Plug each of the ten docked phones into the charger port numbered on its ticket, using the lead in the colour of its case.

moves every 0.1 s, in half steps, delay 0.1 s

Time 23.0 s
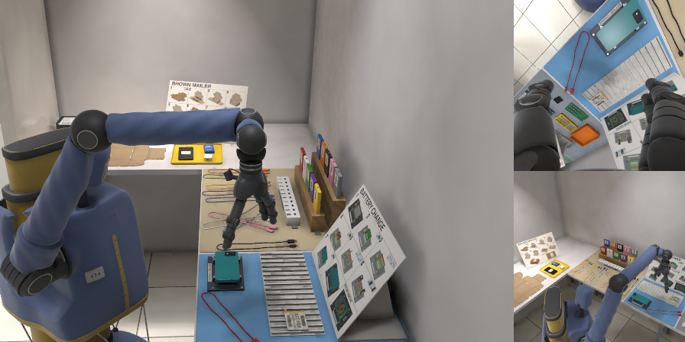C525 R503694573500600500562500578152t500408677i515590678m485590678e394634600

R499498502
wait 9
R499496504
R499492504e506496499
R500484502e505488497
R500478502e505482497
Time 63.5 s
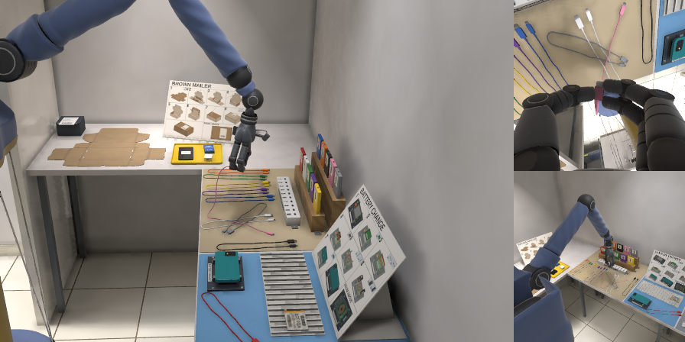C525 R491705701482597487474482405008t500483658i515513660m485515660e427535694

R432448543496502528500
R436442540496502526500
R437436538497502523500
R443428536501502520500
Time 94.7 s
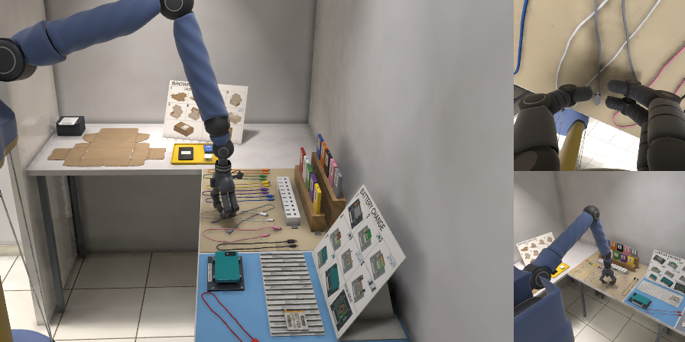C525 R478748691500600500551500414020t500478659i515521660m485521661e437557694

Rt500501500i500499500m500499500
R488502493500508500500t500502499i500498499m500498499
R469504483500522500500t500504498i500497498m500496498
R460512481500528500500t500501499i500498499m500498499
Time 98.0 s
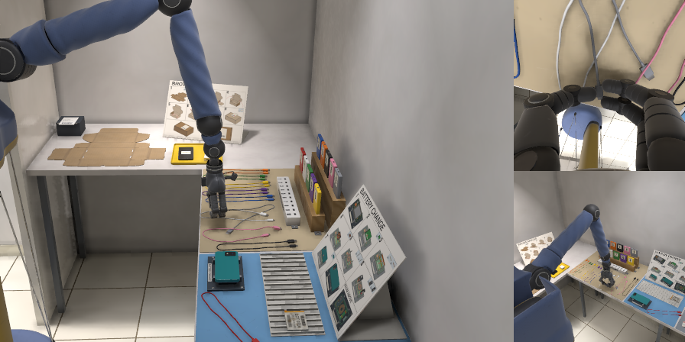C525 R471745689501600500530500405006t500484658i515513660m485513659e435552692

R530422548504548491500
R535428557504562491500
R537434561504570493500
R540436564506572490500
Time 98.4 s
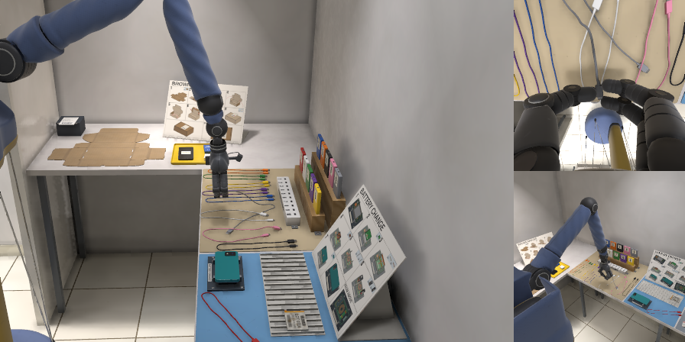C525 R477729699507600501496502400006t500484658i515513660m485513659e429539690

R543442566508570490500
R545442567510568491500
R547444567511566493500
R551444564511566493500
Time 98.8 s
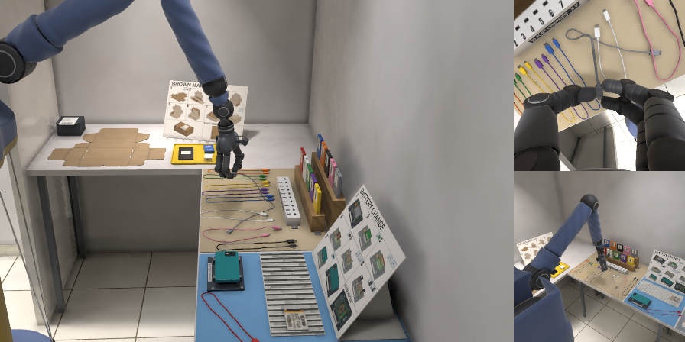C525 R487716714514599502446509416006t500484658i515513660m485513659e426533685

R552446561513568493500
R554446561513570493500
R556446561515572494500
R557448558515572494500
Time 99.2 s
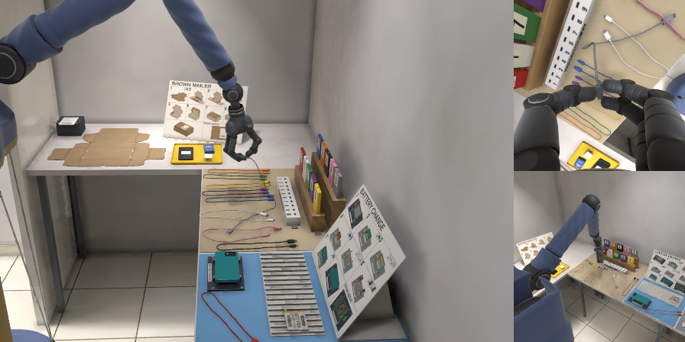C525 R499705729520598502413518455006t500484658i515513660m485513659e426533681

R559448556517570494500
R561446555517566492500
R562446553515560492500
R562446553515554494500
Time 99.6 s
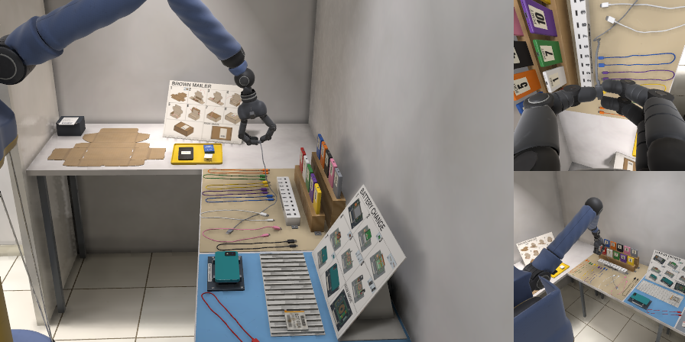C525 R512694742525597502403524508006t500484658i515513660m485513659e429539678

R562446553515550494500
R562448551513546493500
R561446549513540493500t500503499m500498500
R556450546513536493500m500498500
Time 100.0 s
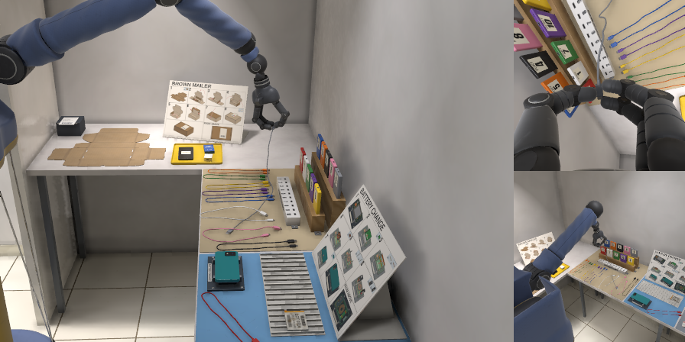C525 R527683754529596502415524547005t500485658i515513660m485513659e433545682

R548456538509528494500t500503498i500497499
R535466526507520494500t500504498i500496499m500497499
R517480512503510495500i500495498
R502492501501504498500t500505498
